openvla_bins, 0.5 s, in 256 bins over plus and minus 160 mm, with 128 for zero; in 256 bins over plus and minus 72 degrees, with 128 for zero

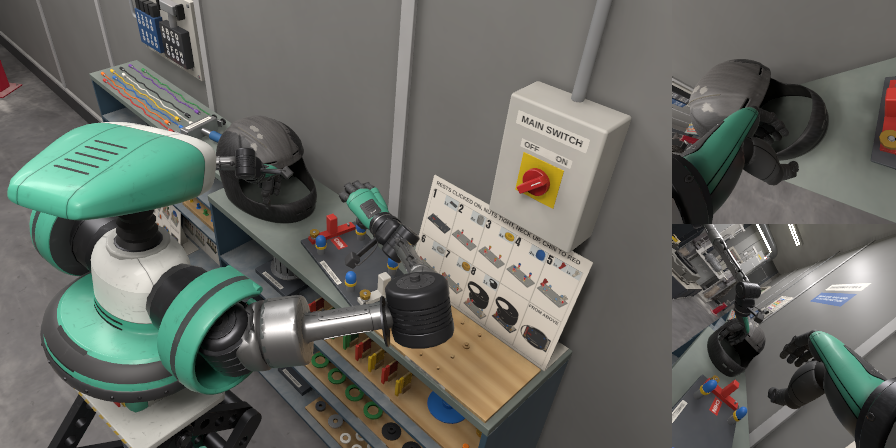R 40 -33 1393, -14 5 99, -50 -87 -2, 50, tips 15 14 125, 21 79 125, 4 79 126, -12 80 122, -28 82 109. L -183 -75 1674, 1 73 68, -24 66 -71, 44, tips 15 -17 124, 21 -76 125, 4 -76 126, -12 -77 122, -28 -79 109. Base. Camera 1095, 0 -78 -62

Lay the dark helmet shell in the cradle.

183 121 108 148 111 114 132 128 128 128 128 128 128 128 128 128 128 128 128 128 128 128 128 132 131 129 127 127 117 128 128 128 128 128 128 128 128 128 128 128 128 128 128 128 128 128 128
